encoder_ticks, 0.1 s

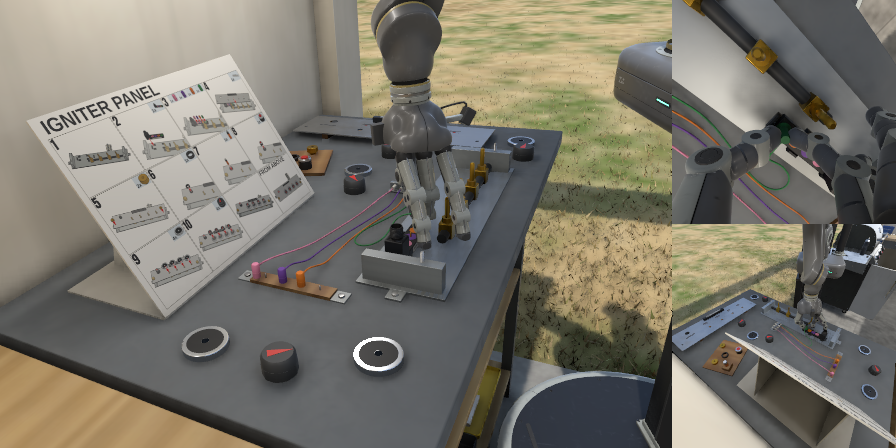R joints 24 36 25 125 -32 31 -95, 469 9 40, -6 7 -100, -28 96 8, 5, tips 0 -14 175, 30 96 176, 0 13 178, -30 95 176. Torso joints 828. Base. Camera 538 795 428, 8 -89 -46, -100 -5 -8
2323,2456,2337,3475,1683,2406,966,5,0,-14,175,30,96,176,0,13,178,-30,95,176,828,0,0,2048

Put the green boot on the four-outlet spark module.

2323,2457,2337,3475,1683,2407,966,0,0,-18,175,30,113,167,0,13,177,-30,119,162,828,0,0,2048
